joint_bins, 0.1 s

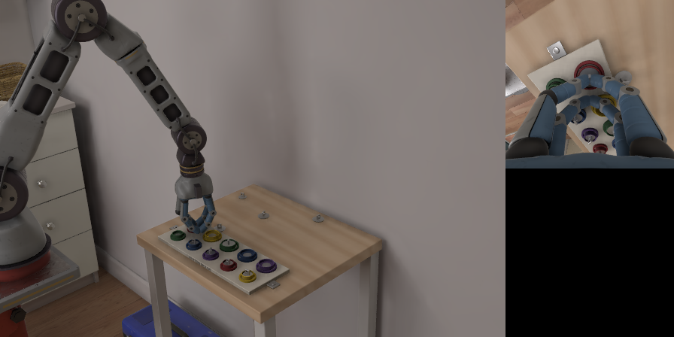R joints 22 28 125 2 27 -1, 714 -163 831, 2 1 -100, 92 -39 1, 0, tips 19 -6 145, 18 7 145, -18 5 145, -18 -5 145. Torso joints 358. Base. Camera -122 -1353 1634, 60 69 -41, 74 -67 -5

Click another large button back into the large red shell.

128 123 128 128 133 128 0 128 128 128 128 128 128 128 128 128 128 128 128 128 128 128 128
